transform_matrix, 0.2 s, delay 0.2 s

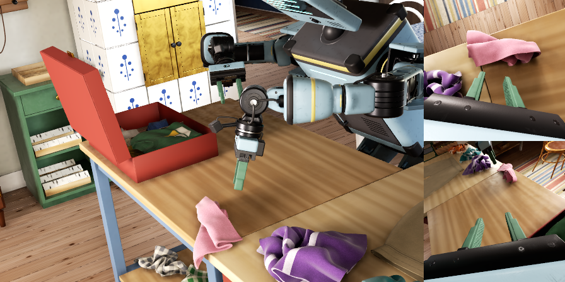R 485 -92 197, 35 74 -58, 90 -43 1, 45. L 702 273 118, 33 1 -94, -47 -87 -17, 39. Base. Camera 1375 1458 791, -43 -82 -38, -86 50 -11
right matrix: 0.239 0.905 0.352 0.485 0.526 -0.426 0.736 -0.092 0.816 0.009 -0.578 0.197; gripper: 0.045
left matrix: 0.818 -0.471 0.332 0.702 -0.501 -0.865 0.008 0.273 0.283 -0.173 -0.943 0.118; gripper: 0.039
base: 0.000 0.000 0.000

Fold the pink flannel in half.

right matrix: 0.241 0.905 0.351 0.485 0.524 -0.426 0.737 -0.092 0.817 0.006 -0.577 0.198
left matrix: 0.799 -0.489 0.351 0.702 -0.526 -0.850 0.012 0.274 0.292 -0.194 -0.936 0.117; gripper: 0.042
